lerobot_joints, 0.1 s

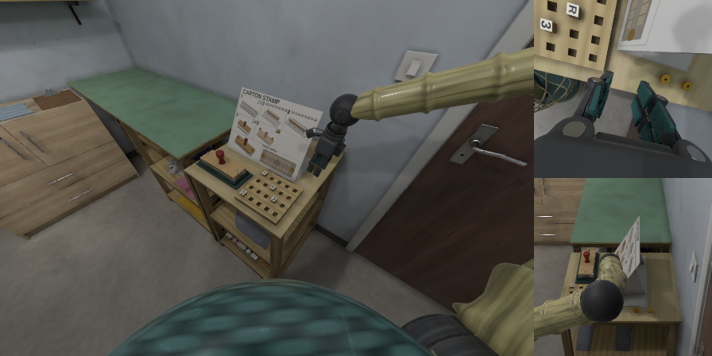R joints 146 47 31 125 -67 -54 8, 616 -239 116, 11 12 -99, 72 -70 0, 42. Torso joints 516. Head -5 46. Camera 131 -8 566, 70 -6 -71, -8 -100 0
{"j1.pos": 145.8, "j2.pos": 47.5, "j3.pos": 31.5, "j4.pos": 124.9, "j5.pos": -67.1, "j6.pos": -54.0, "j7.pos": 7.8, "grip.pos": 38, "t1.pos": 515.9, "pan.pos": -4.8, "tilt.pos": 45.5}

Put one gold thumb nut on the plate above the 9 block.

{"j1.pos": 143.1, "j2.pos": 48.4, "j3.pos": 29.8, "j4.pos": 119.6, "j5.pos": -67.5, "j6.pos": -54.0, "j7.pos": 2.3, "grip.pos": 38, "t1.pos": 516.0, "pan.pos": -4.7, "tilt.pos": 45.5}
